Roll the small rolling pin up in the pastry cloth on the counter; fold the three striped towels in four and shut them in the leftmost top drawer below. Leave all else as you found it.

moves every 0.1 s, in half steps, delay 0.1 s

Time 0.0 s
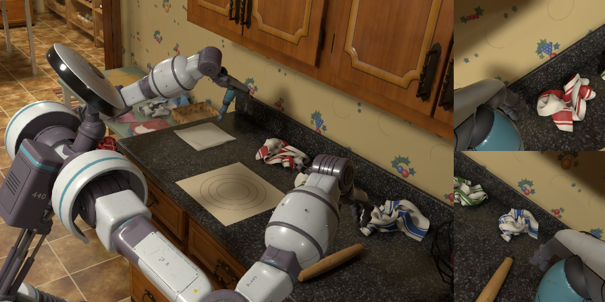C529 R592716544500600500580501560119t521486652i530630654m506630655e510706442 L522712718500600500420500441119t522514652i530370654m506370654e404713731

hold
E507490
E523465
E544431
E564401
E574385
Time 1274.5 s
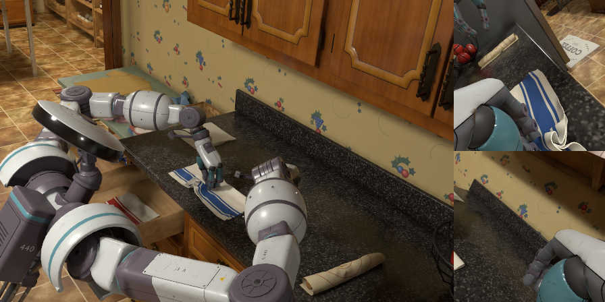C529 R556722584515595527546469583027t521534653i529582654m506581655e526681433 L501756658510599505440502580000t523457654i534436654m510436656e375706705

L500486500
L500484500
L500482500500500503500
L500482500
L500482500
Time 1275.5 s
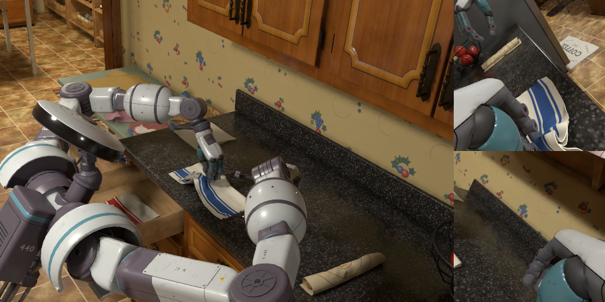C529 R556722584515595527546469583027t521534653i529582654m506581655e526681433 L501748658509599506439501580000t522457654i534436654m510436656e375702705

L500482500
L500482500
L500484500
L500486500e504502501
L500488500500500503500
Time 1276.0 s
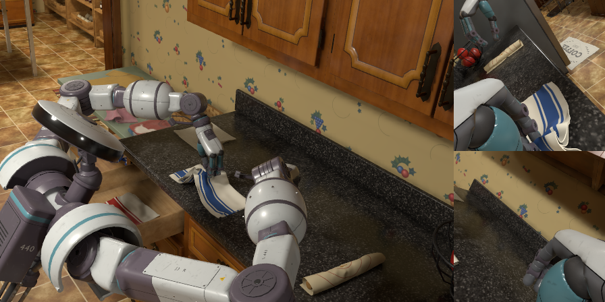C529 R556722584515595527546469583027t521534653i529582654m506581655e526681433 L501743658509599506440501580000t522457654i534436654m510436656e375700705

L500492500
hold
L500498500
hold
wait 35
L500492500
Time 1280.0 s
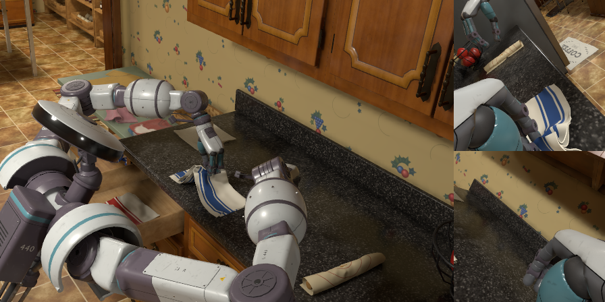C529 R556722584515595527546469583027t521534653i529582654m506581655e526681433 L501741658508600506440500580000t522457654i534436654m510436656e376700705

L500486500
L500482500
L500482500
L500478500
L500476500
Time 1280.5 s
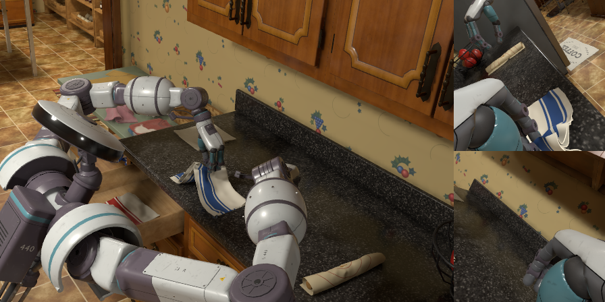C529 R556722584515595527546469583027t521534653i529582654m506581655e526681433 L501738658508600506440500580000t522457654i534436654m510436656e376698704

L500476500
L500476500
L500476500
L500474500
L500472500
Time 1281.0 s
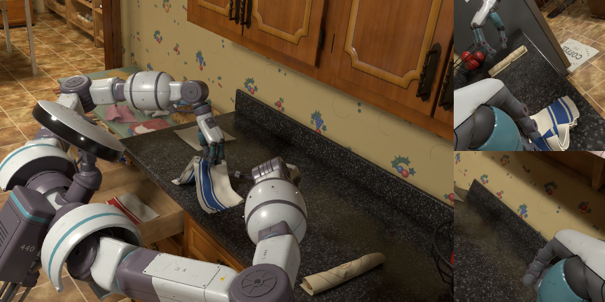C529 R556722584515595527546469583027t521534653i529582654m506581655e526681433 L501732658508600506440500580000t522457654i534436654m510436656e377695704

L500470500
L500470500e506496499
L500470500
L499472502
L500470500
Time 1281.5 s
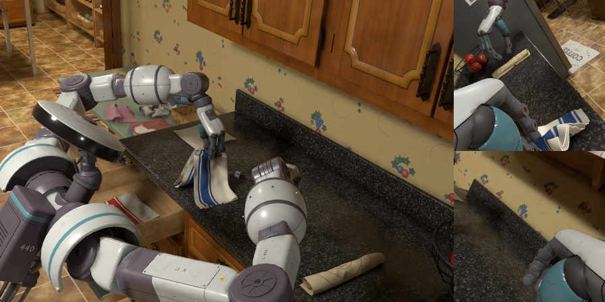C529 R556722584515595527546469583027t521534653i529582654m506581655e526681433 L501724658508600506440500580000t522457654i534436654m510436656e378693704

L500470500
L500468500
L500470500
L500470500
L500470500
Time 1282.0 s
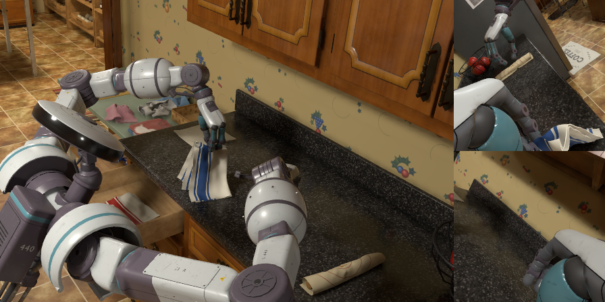C529 R556722584515595527546469583027t521534653i529582654m506581655e526681433 L501717658508600506440500580000t522457654i534436654m510436656e378690703

L500470500
L500472500
L502472501
L502474501
L500476500e506498499
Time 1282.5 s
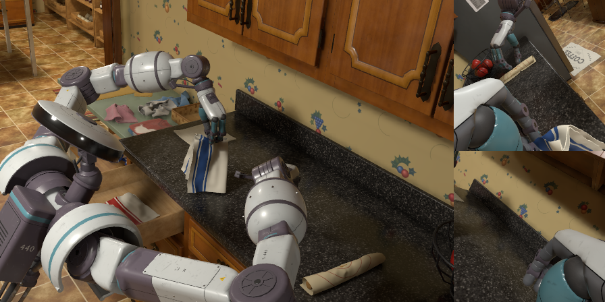C529 R556722584515595527546469583027t521534653i529582654m506581655e526681433 L501709658508600506440500580000t522457654i534436654m510436656e379686702

L500476500
L500478500
L500478500
L500480500
L500482500
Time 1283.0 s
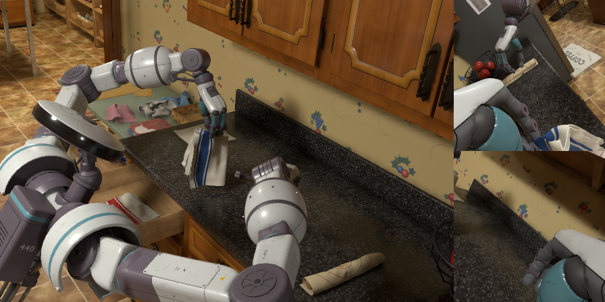C529 R556722584515595527546469583027t521534653i529582654m506581655e526681433 L501703658508600506440500580000t522457654i534436654m510436656e381684701

L500484500
L500490500
hold
hold
hold
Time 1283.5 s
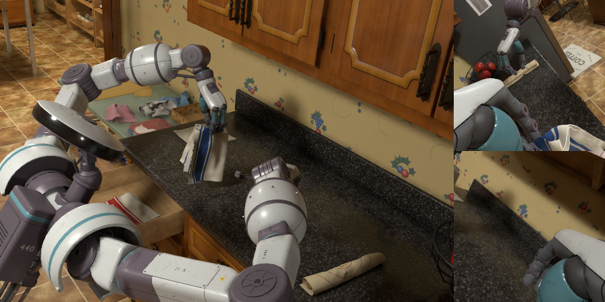C529 R556722584515595527546469583027t521534653i529582654m506581655e526681433 L501700658508600506440500580000t522457654i534436654m510436656e381683701

hold
hold
hold
hold
hold
